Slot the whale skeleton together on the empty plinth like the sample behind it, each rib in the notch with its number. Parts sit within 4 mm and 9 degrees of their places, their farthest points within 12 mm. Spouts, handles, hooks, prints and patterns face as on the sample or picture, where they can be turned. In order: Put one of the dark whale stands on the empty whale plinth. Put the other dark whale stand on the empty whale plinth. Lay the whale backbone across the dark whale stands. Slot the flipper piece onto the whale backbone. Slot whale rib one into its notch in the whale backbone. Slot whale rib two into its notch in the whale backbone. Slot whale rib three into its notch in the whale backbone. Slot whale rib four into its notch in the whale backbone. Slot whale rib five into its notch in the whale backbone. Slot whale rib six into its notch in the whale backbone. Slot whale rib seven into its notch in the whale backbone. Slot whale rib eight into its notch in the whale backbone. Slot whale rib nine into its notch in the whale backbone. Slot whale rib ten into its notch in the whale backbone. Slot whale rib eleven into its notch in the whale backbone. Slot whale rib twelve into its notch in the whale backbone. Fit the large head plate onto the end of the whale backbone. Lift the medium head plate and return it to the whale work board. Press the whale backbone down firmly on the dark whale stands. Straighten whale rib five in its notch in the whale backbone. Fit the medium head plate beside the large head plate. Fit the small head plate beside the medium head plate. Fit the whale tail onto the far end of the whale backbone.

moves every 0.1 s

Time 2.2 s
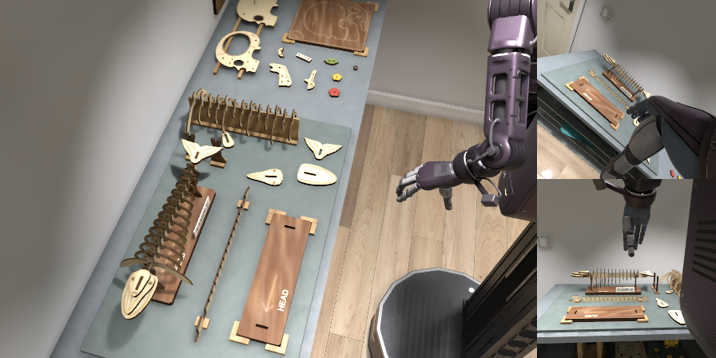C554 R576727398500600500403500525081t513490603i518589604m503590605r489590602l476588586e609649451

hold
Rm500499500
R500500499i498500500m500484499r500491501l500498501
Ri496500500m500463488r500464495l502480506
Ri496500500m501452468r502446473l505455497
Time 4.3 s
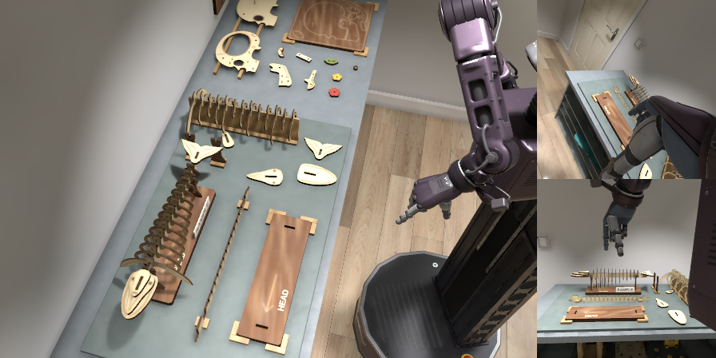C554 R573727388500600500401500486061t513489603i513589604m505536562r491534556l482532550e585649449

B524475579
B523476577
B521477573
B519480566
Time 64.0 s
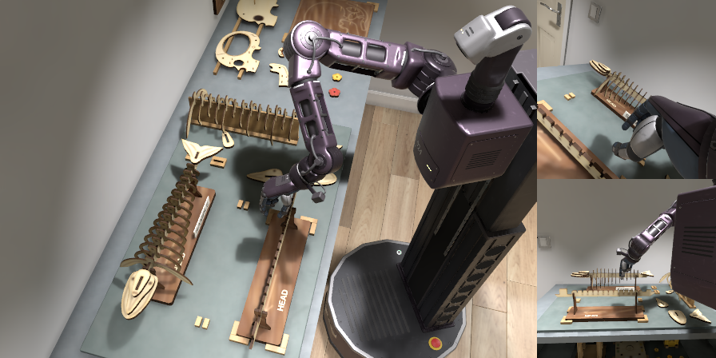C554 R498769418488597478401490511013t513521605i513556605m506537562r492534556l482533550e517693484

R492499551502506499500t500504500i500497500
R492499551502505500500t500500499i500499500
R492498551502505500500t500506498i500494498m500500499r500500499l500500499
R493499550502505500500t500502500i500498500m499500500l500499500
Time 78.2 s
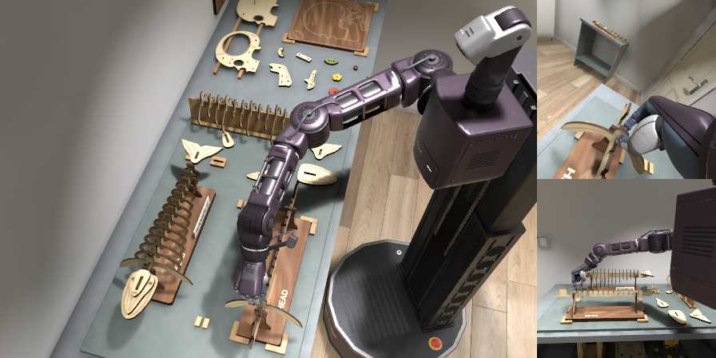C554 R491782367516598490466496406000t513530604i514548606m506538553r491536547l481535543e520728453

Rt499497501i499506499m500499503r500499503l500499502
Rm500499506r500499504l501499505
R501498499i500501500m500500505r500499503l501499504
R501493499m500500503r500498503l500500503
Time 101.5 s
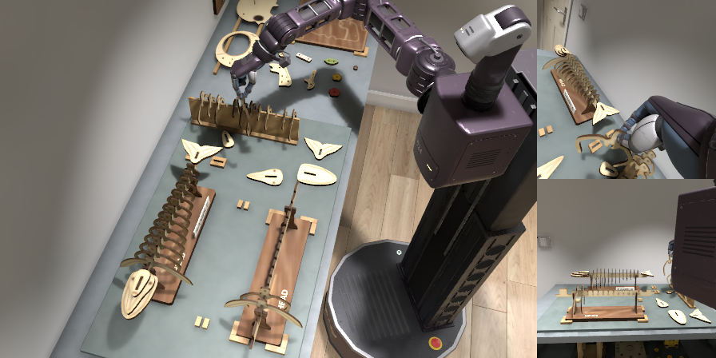C554 R480750497495598481403491478000t512534604i514546606m505538553r492535547l482535543e559713550

R519500459500481500500
R518500457500481499500
R518500454500481499500
R517500451500481500500
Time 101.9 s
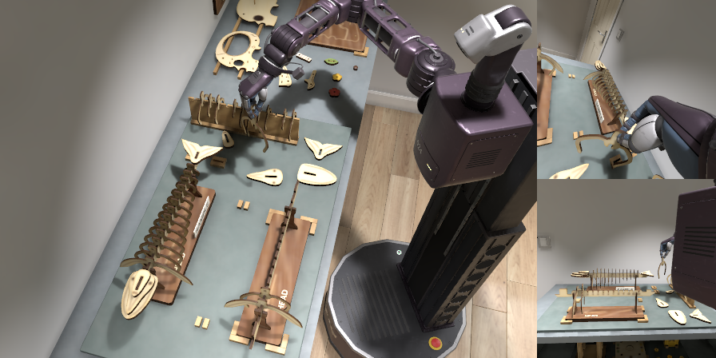C554 R487750479501598481413491452000t512534604i514546606m505538553r492536547l482535543e553713547

R515499450499483500500t504510497r500501500
R513499449499484500500
R511500448500485500500
R510500447500486500500
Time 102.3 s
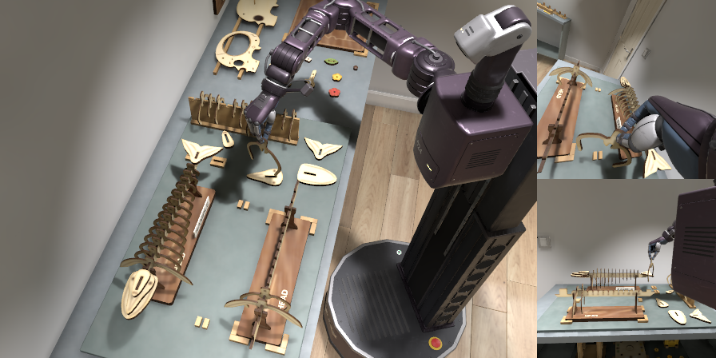C554 R493750458505598481427491433000t513534604i514546605m505538552r492536547l482535543e542714539

R509500447500488499500
R508499448500488499500
R508499447500488500500
R509499447500488500500
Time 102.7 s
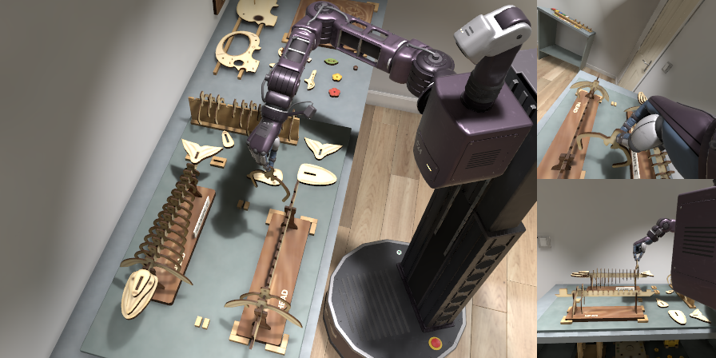C554 R496750436510598483440492420000t513534604i514546606m505538552r492536547l482535543e529714525

R509500447500488500500
R508500448499488500500
R508500447499488500500
R507501448500489500500
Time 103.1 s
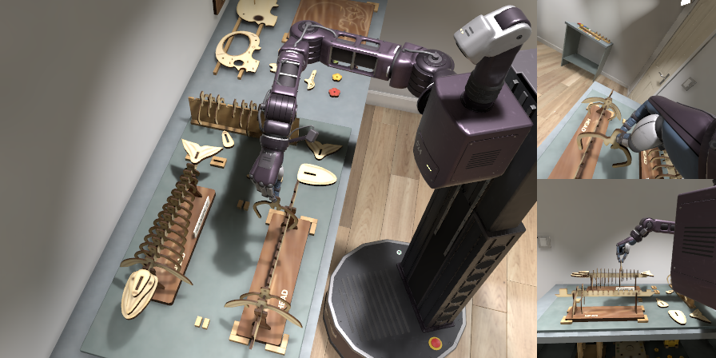C554 R499750415513598485455492411000t513534604i514546606m505538552r492536547l482535543e519715507

R506504449500490501500
R502511453500493501500
R498519458499496500500
R494525462499498500500
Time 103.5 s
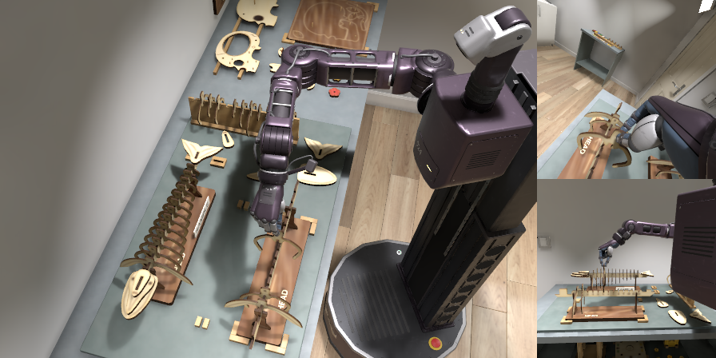C554 R500755395515598486465492407000t513534604i514546606m505538552r492536547l482535543e514719488

R491528466e497485464
R491528469500500501500
R490524473
R494519479
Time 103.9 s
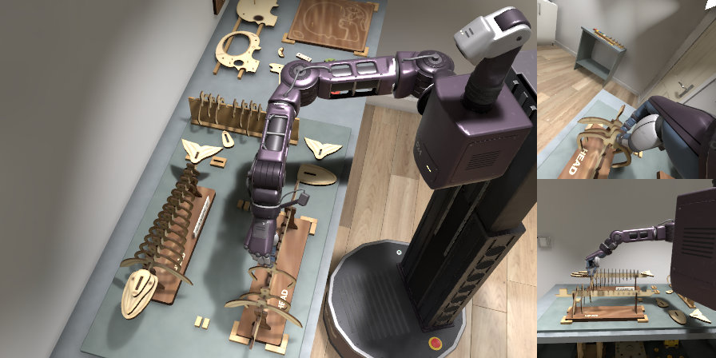C554 R496766382515598487466492406000t513534604i514546606m505538552r492536547l482535543e514718474

R495513486
hold
R501502498
hold
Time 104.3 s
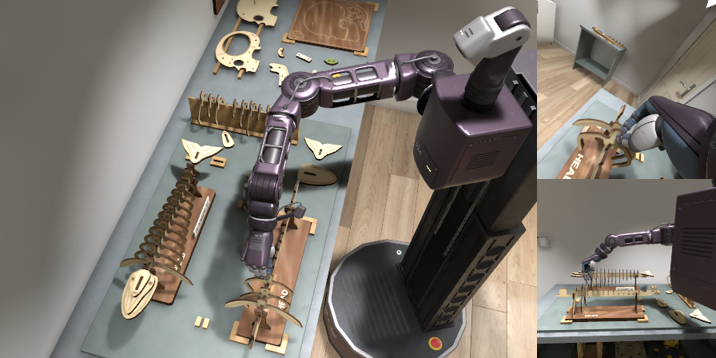C554 R494770378515598486466492406000t513534604i514546606m505538552r492536547l482535543e515721469

hold
R501499500
hold
R500500501
R500502503499499500500
R500502502
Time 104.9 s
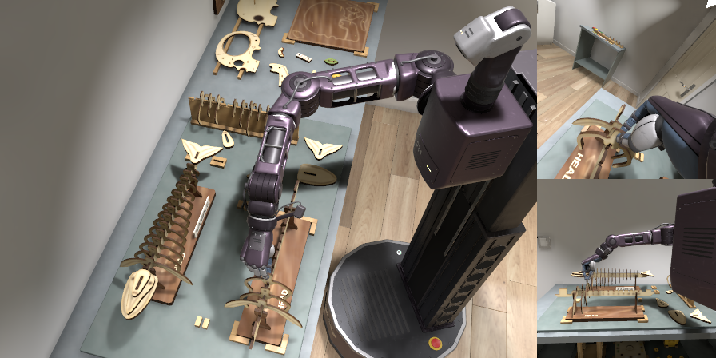C554 R494770378515598486466492406000t513534604i514546606m505538552r492536547l482535543e515721470

R500502501
R501502499
R502503499
R502504499
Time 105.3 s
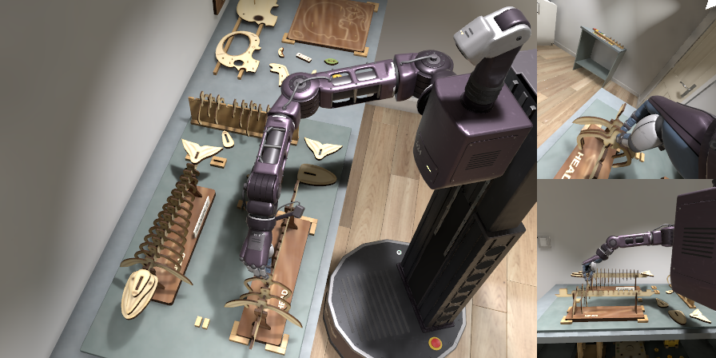C554 R494771379515598485467491406000t513534604i514546606m505538552r492536547l482535543e515722470

R501505500
R501506500
R501506500t504511496
hold
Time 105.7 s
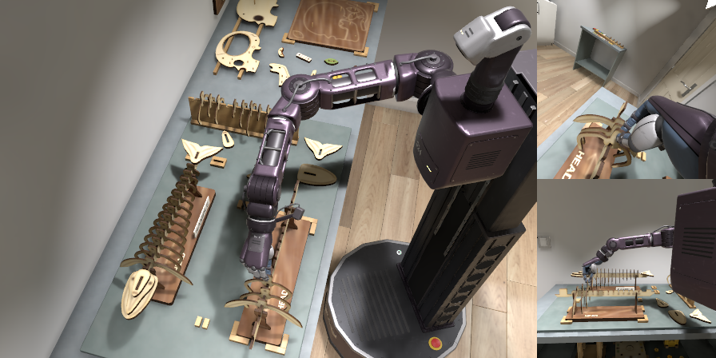C554 R494773379515598485466491406000t514534604i514546606m505538552r492536547l482535543e515724470

hold
R501502499
hold
R502502499501499500500t503513495i502487495
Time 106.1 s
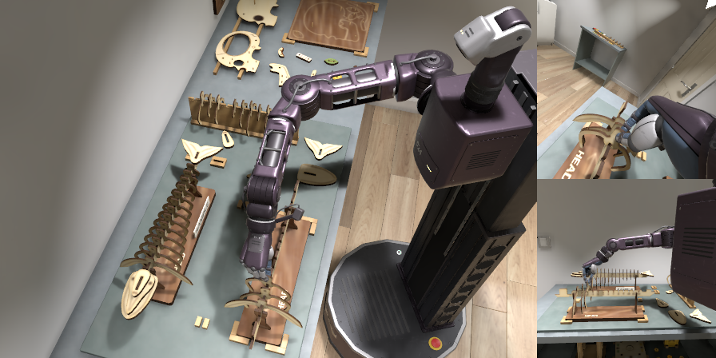C554 R494774379515598485466491406000t515534604i514546606m505538552r492536547l482535543e515724470

R502503500501496501500t503518492i503482492
R502504499500494501500i503482491
R502505499500495500500i502481491
R502506499t503518492
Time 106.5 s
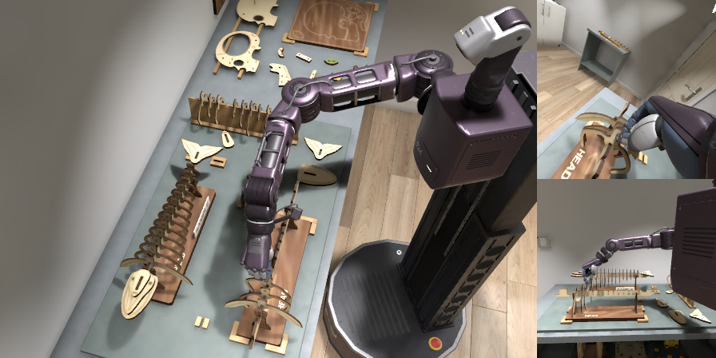C554 R494775379515598486472491404000t515535604i514546605m505538552r492536547l482535543e515726469

R501506500
R501506500
R501506500
R502507499
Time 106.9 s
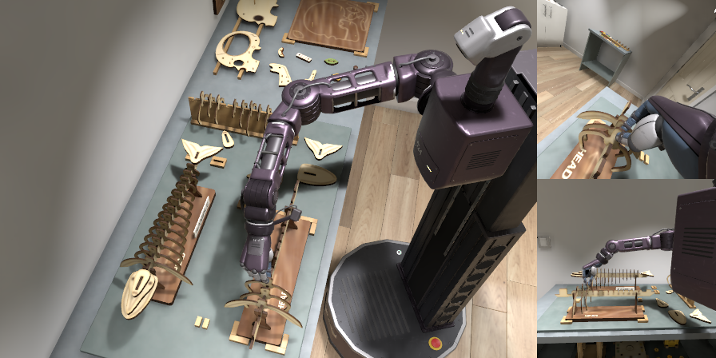C554 R494776379515598486473491404000t515535604i515546605m505538552r492536547l482535543e515727469

R502508499
R501508499
hold
hold
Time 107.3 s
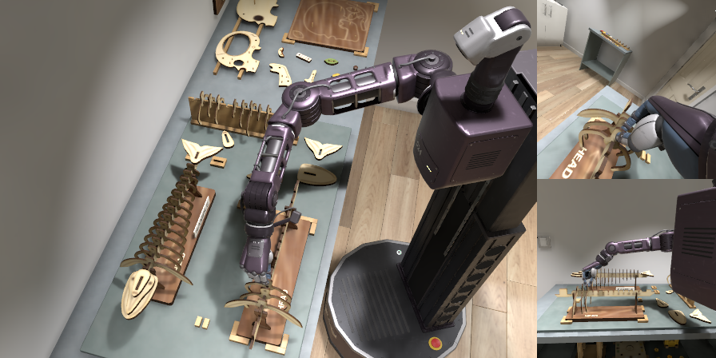C554 R494778379515598486473491404000t515535604i515546605m505538552r492536547l482535543e516728469

hold
R502502500t501513495i502485494
R502501501t500505498i500495498
R503501501t500499500i499501500
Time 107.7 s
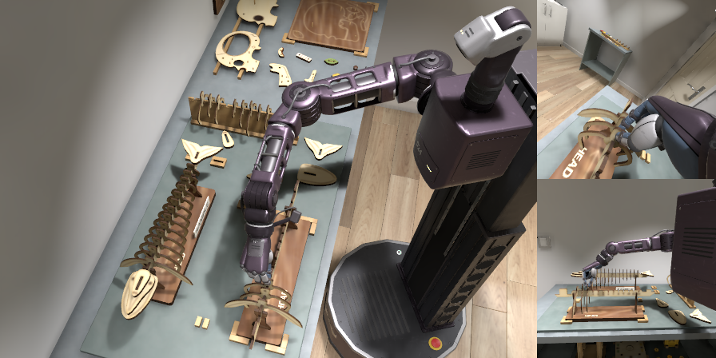C554 R494778379515598486473491404000t516535604i520546606m505538552r492536547l482535543e516728469

R503500501t499497500i495503499
Rt500494500i498504499
hold
hold
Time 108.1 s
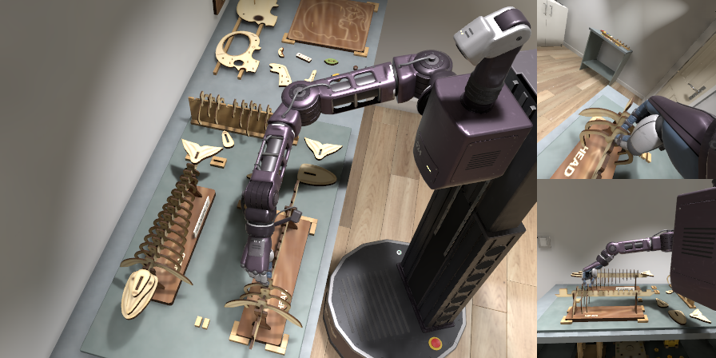C554 R494779379515598487473491404002t515531604i515551605m505538552r492536547l482535543e515728469

Rm500499502r500500501l500500501
Rt499498500i499500500m500499505r500498503l500499503
Ri499500500r500497504
Rt498498500r500499504l501499504
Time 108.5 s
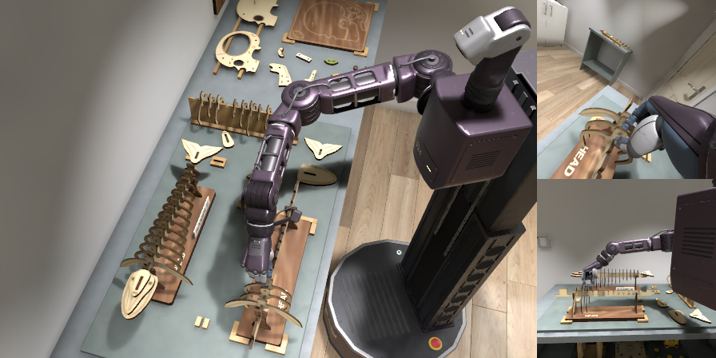C554 R494778379515598487473491404004t514528604i514552605m505537556r492535550l481534545e515728469

R502500500i499500500m500498504r500500502l500500503
Rm500499504r500500502
Rr500500502
Rm500500502l500500501
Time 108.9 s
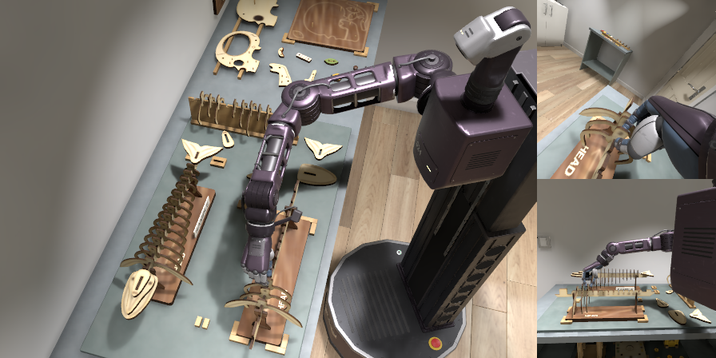C554 R494779380515598487473491404004t513527604i513552605m505536561r492534553l481534548e515728470

Rm500500502r500500503l501499502
R501496500m500501501
R501490500m500501501
R501482505500501500500e497484507
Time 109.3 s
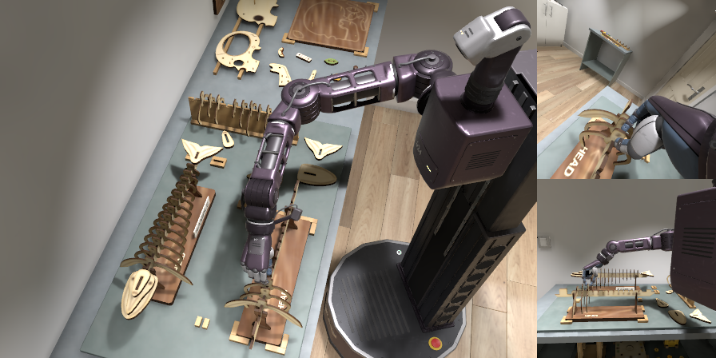C554 R494777380515598487473491404005t513527604i513552605m505536562r492534555l482533550e515727470

R501476515500504500500e496479520
R500478530500506500500
R500488544500509500500
R499496552500511500500
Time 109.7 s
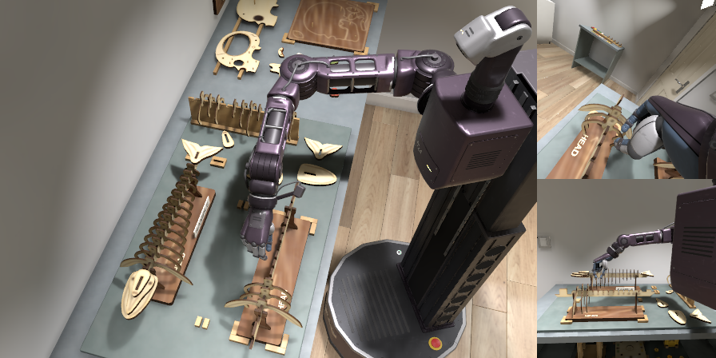C554 R494769391514598485465491407005t513527604i513552605m505537562r492534556l482533550e514720483

R499499554500511500500
R499499554500511500500e510492551
R500499554501511500500
R500499553501511500500
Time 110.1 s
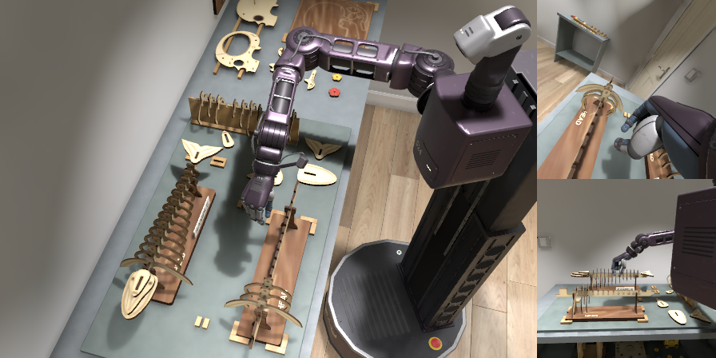C554 R493769417510598483448491415005t513527604i513552605m505537562r492534556l482533550e518717505

R499499554501511500500
R499499554500511499500
R499499554500511499500
R499499554500511500500e529496540
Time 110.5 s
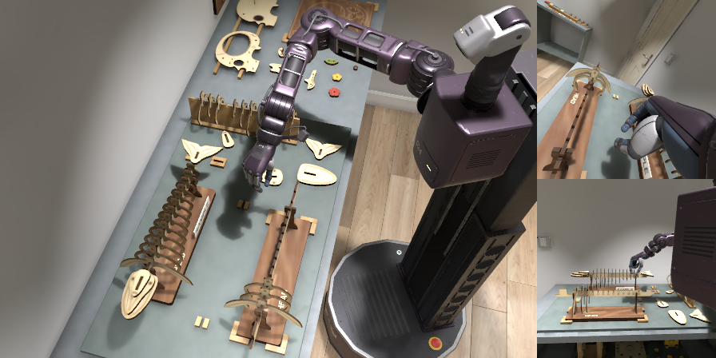C554 R492768440508598481435491425005t513527604i513552605m505537562r492534556l482533550e528717524

R499499553501511500500
R499499553501511500500
R499500553501512500500
R498500553500514500500
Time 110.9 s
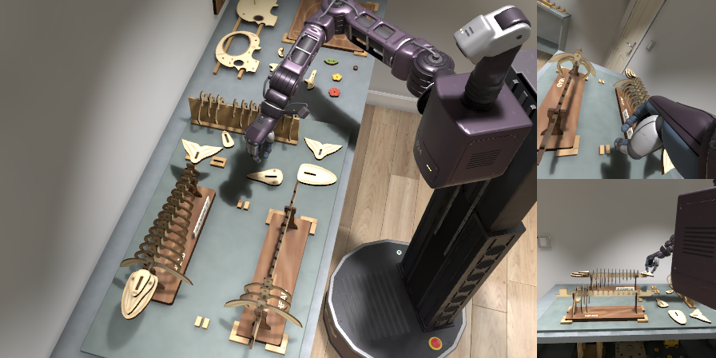C554 R491768460505598481425491435005t513527604i513552605m505537562r492534556l482533550e542716539

R497500554500517500500
R496501551500518500500
R496502547501519500500
R496502543501520500500
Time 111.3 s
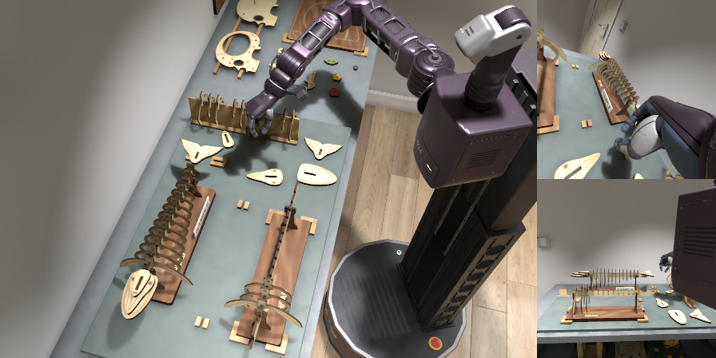C554 R489769484499598480409491460005t513527604i513552605m505537562r492534556l482533550e556717548

R496502538500520500500
R495502536500519500500
R495502535501519500500
R495502534501520500500
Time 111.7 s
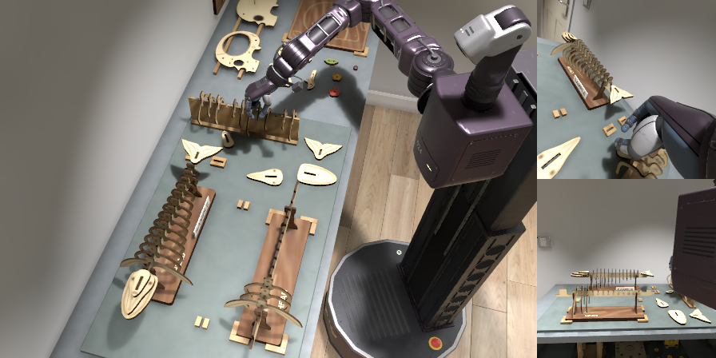C554 R487770500493598481401491487005t513527604i513552605m505537562r492534556l482533550e564717552

R495503535500520500500
R495503535500520500500
R496503535500519500500
R496504534501519500500
